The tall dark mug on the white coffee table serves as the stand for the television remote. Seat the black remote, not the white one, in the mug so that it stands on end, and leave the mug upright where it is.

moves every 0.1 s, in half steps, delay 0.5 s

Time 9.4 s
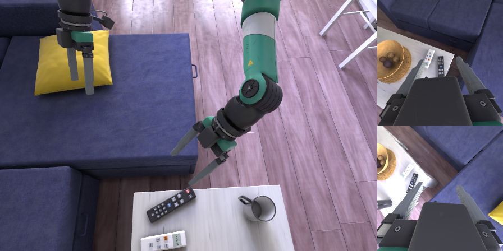C566 R428622331483583447430528566080e457557420 L498627277444573462448504585074e537566359

hold
hold
R500502500 L500502500
R500508500e501508501 L500506500e500506500
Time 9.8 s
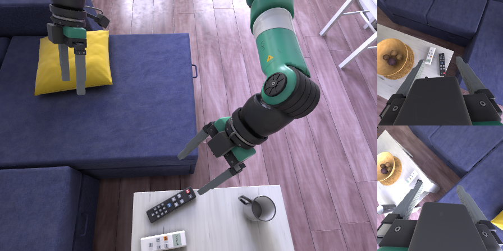C566 R427616327481579442430530564080e457557419 L502614271447579469450500587074e538562350

R500514500e501516501 L500514500e500514500
R500524500e501526501 L500522500e500524500
R500532500e501534501 L500532500e500532500
R500540500e501542501 L500540500e500540500
R500548500e501550501 L500548500e500548500
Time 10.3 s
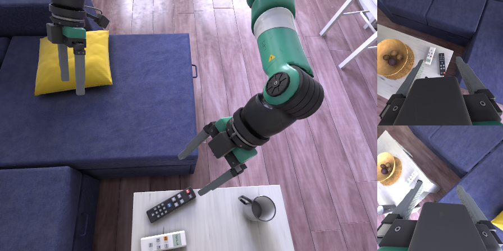C566 R427616326481579442430530564080e457556419 L502613271447579470451500587074e538562350

R500556500e501554501 L500556500e500552500
R500564500e500556500 L500562500e500554500
R500568500e500554500 L500568500e500554500
R500564500e500554500 L500564500e500554500
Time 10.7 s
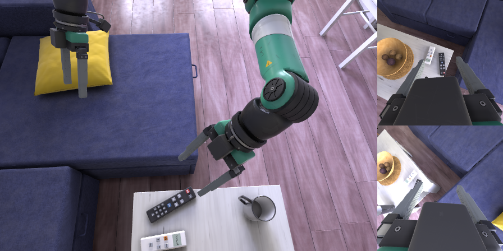C566 R427620326481579442430530564080e457560419 L502617271446579470451500587074e538565350

R500558500e500554500 L500560500e500554500
R500554500e500556500 L500554500e500554500
R500554500e501556501 L500554500e500554500
R500554500e500556500 L500554500e500554500
